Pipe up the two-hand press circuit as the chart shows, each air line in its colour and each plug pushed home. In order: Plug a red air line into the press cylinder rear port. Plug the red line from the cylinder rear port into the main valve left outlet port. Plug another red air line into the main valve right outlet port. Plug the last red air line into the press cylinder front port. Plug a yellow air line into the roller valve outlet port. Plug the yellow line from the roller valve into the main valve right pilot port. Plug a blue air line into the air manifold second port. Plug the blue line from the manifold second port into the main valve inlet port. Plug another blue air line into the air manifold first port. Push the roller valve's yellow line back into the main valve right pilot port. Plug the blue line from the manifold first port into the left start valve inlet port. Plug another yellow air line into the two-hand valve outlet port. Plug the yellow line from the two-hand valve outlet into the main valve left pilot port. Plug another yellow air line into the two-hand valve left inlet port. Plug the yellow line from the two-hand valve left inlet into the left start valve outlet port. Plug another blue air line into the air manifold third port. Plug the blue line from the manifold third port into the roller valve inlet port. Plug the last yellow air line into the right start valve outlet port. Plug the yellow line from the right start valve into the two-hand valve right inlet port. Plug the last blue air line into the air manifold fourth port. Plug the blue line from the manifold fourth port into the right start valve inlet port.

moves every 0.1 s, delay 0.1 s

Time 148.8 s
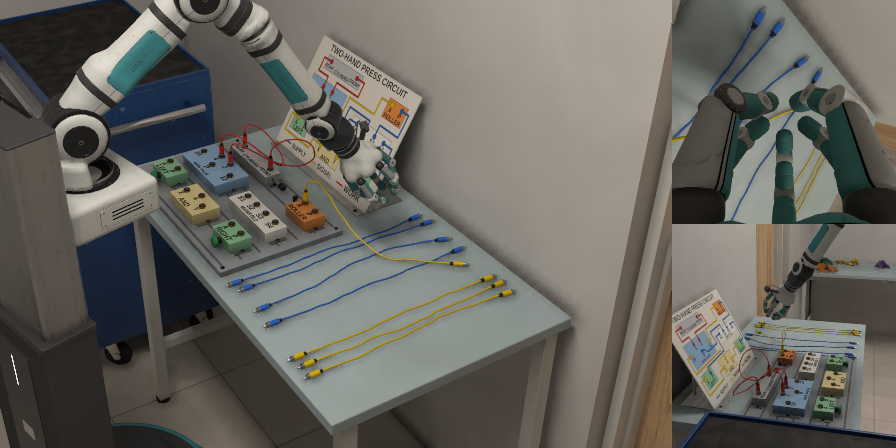C534 R534804729558580515524502403028t500478647i521493647m513518646r487519646l478493647e439673697

R534528479512529494500
R536529479510529493500
R534528480508527494500
R529525483506523495500
R523520486503515496500
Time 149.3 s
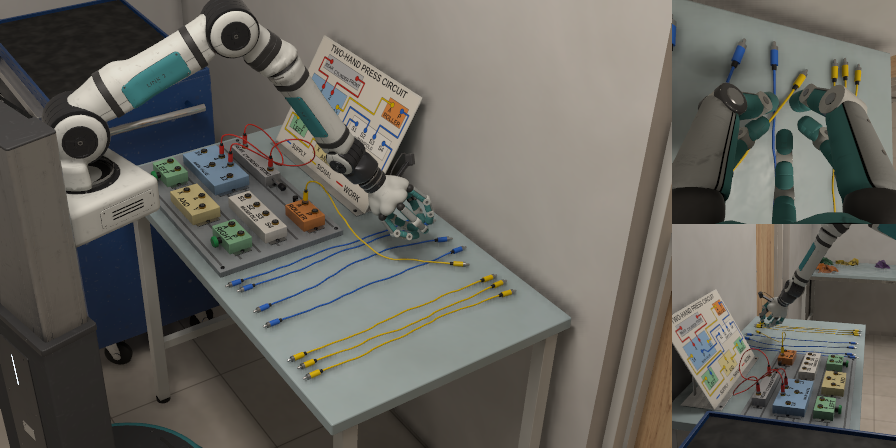C534 R553819717569573496473519406028t500478647i521493647m513518646r487519646l478493647e452692699

R518516489501508497500
R511509494501503498500
R504503498
hold
hold
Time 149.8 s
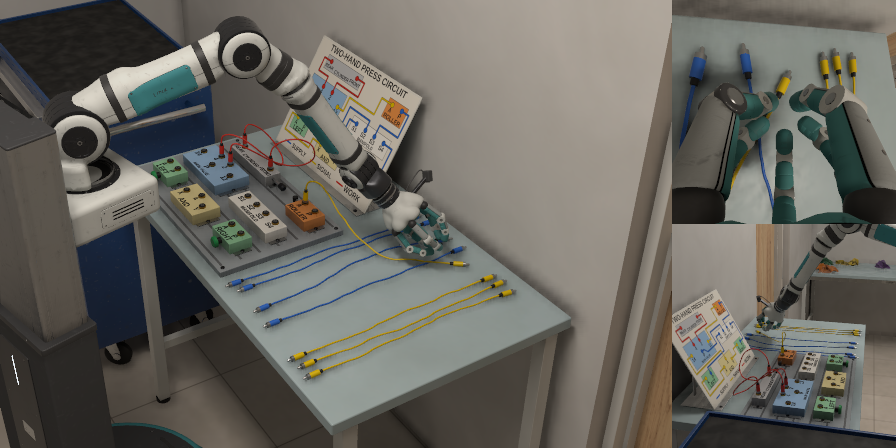C534 R559824713570571492467522408028t500478647i521493647m513518646r487519646l478493647e455699698

hold
hold
hold
R498498501
hold
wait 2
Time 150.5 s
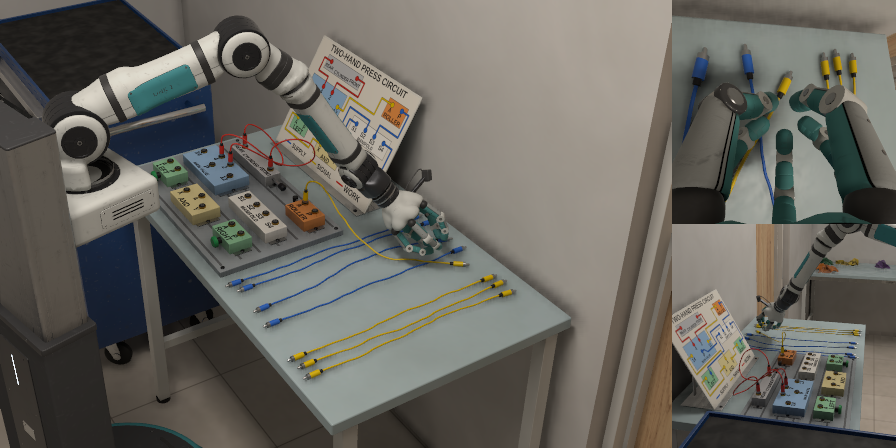C534 R558824714570571492467522408028t500478647i521493647m513518646r487519646l478493647e455699699

R507505498500497500500
R514512496500494500500
R517515494500494500500
R516513495500494500500
R512512497
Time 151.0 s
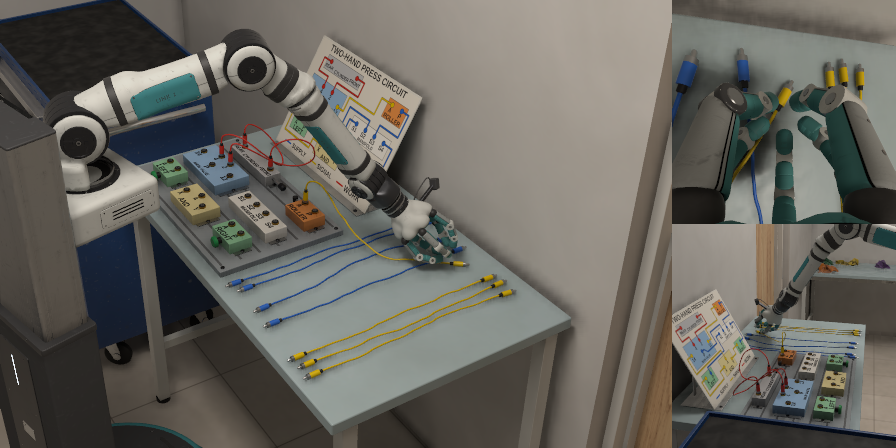C534 R565830712570571498475521405028t500478647i521493647m513518646r487519646l478493647e458707696

R509512499501498499500
R505509501
R502506500500500500500
hold
Rr499500501l497501501
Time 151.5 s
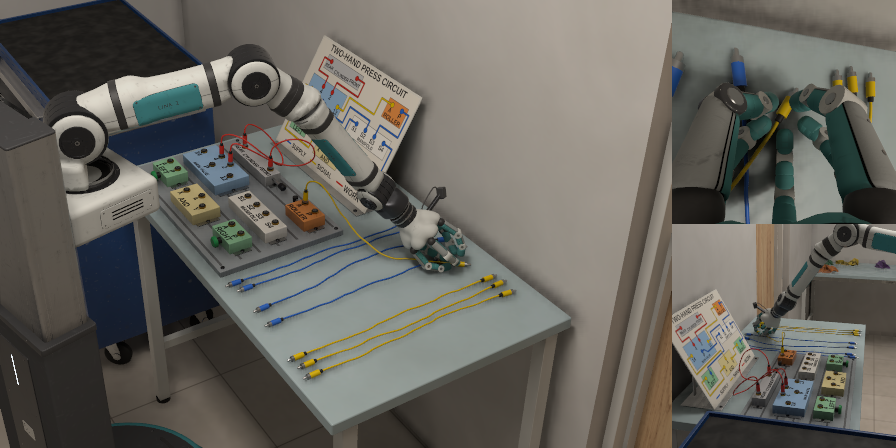C534 R568834712570571499477522405028t500478647i521493647m513518646r488518646l481492646e460712695

Rr498500501
Rl496501502
Rr497500501l495501502
R500502499t500503500i497501500m498498500r500498500l500502501
R502503499t500507500i494502500m496495500r502495500l504503501
R502504499t500510500i491503500m494492500r505492500l507503500
R500503499t500506499i494502499m496495499r503496500l503502500
R498503499t500512493i482506490m489485490r509486491l515506491
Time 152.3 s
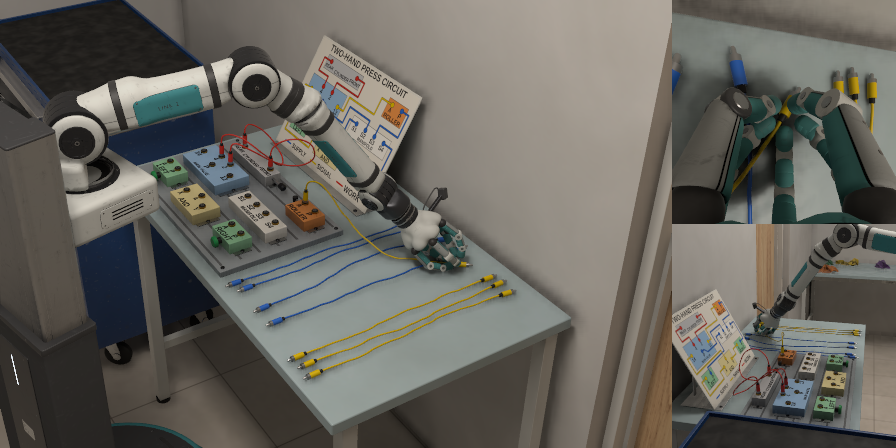C534 R569835712570571499477522405014t500485647i515495647m509513647r492512646l488494646e460714695

R497502499t500523485i469510476m481474476r518475477l529511478
R497502499t500528479i464512466m478469467r522469467l535514467
R497502499t500527478i466511466m479471466r521469465l534513466
R497502499t500497503i504499504m502503504r496504503l493499504
Rt500499501i502500501m501501501r499499500l499501501
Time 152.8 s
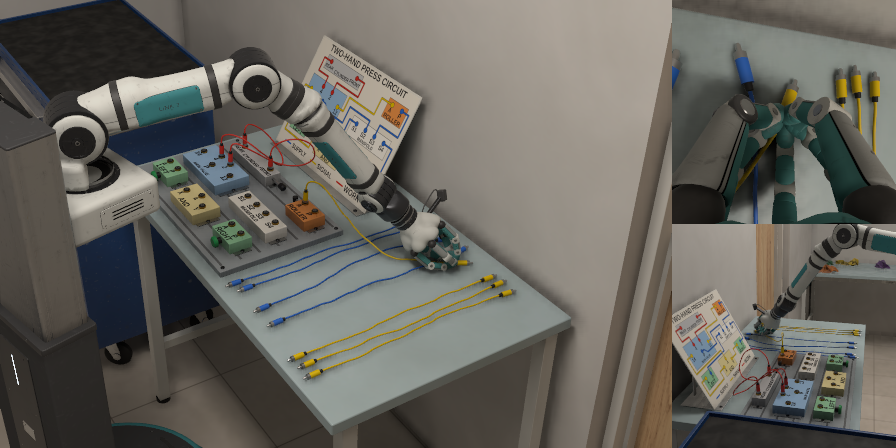C534 R569836712571571499477522405002t500491644i507497643m505507643r496509644l493496643e460714695

Rt500511493i485505490m491487490r509485489l515506490
Rt500525481i469511472m480473472r519472473l530512473
R497499499t500525481i469511472m480473472r519472472l531512472
R498493499t500523483i472510475m482476475r517473474l528511475
R498482499t500522484i473510476m483477476r516474475l527511476
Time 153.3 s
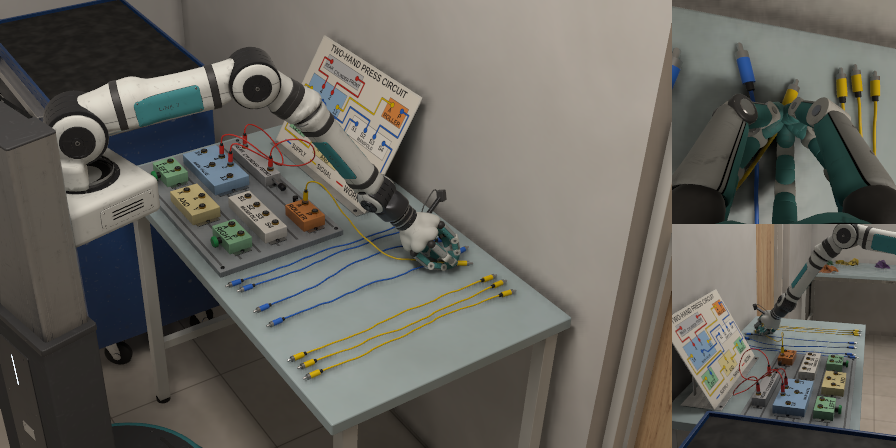C534 R568835712570571499477522405003t500490645i506497643m505506644r496509644l493496643e460713695

R499467500t500499502i503500503m501502503r496502502l494499503
R499465500t500502499i498502499m498498499r501496498l502502499
R498481500t500512492i485506489m490487489r509484488l515506489
Rt500502500i501500502m500500501r499501501l497500502
Rt500506497i494503497m495493496r504493496l506503497
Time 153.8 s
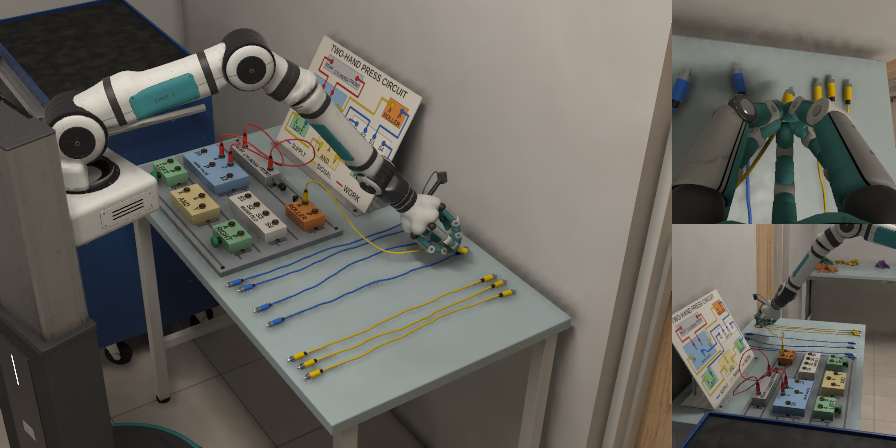C534 R568824712570571499477522405005t500489646i507497644m505508645r494510645l492496644e458704694

Rt500514492i483506489m489484488r510484488l516506489
Rt500523485i473509478m482475477r517475478l527509479
Rt500501501i502500502m501500501r499500501l497500502
Rt500506496i493503496m495493495r504493495l506503496
Rt500513492i484506489m490485488r509485489l515506490
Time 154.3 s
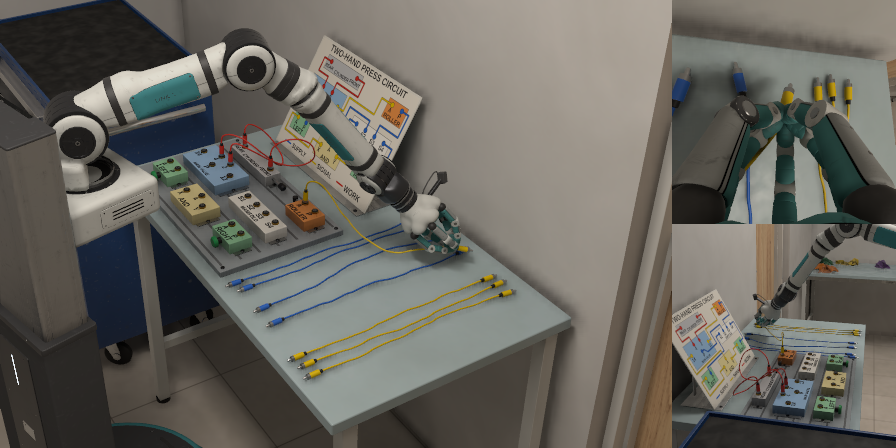C534 R568824712571571499477522405007t500488647i508497646m506508646r494510646l491496646e458704694

R496497501t500502499i502500500m500499500r501497500l500501501
R484489508498497501500
R472480515495493502500r500497501
R462473521490488503500m499499499r501496499
R456471524485484503500m499499499r502495499
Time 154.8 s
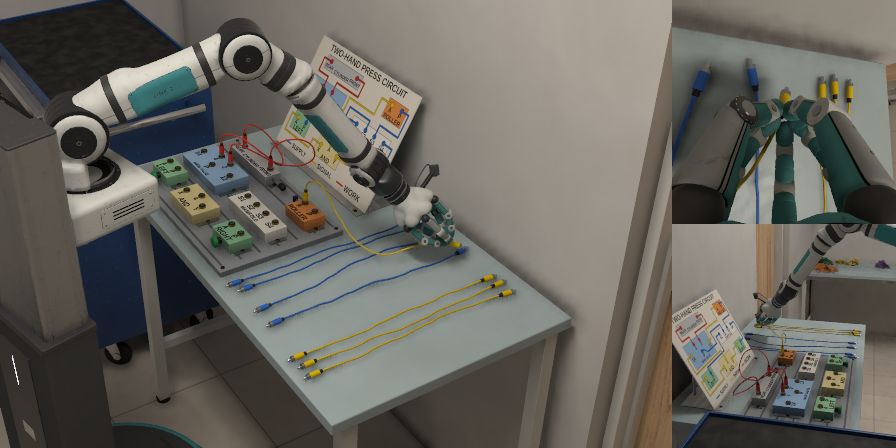C534 R560818717569572500484516403009t500487648i510496646m507510648r493511648l489496647e452692697

R453469526483482503500r502495498
R452469527482480503500r502495498
R452469526481479502500r503495497l502503499
R452469526480478502500r503495497
R452469526480476501500r503494496
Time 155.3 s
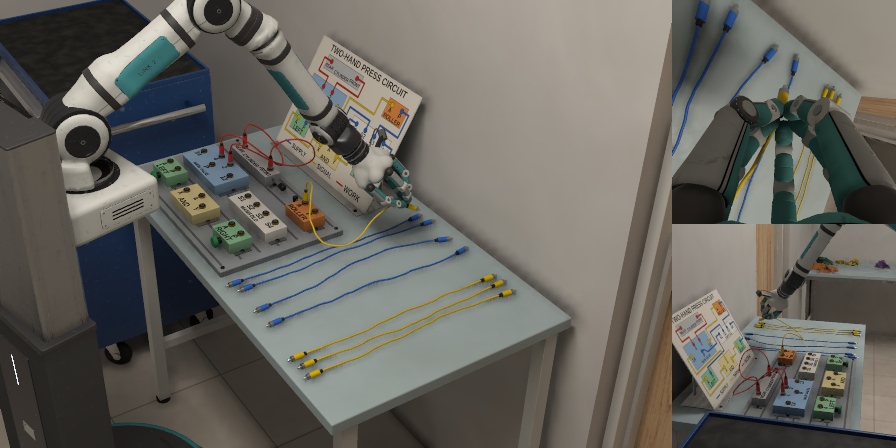C534 R535801732566575500520483404009t500487648i510497646m507510647r493510648l489495648e435672703

R452470527480475501500l502504498
R451473527479475501500
R450477528479474501500r503493496
R450484528479473502500
R450490528479473503500r503493495
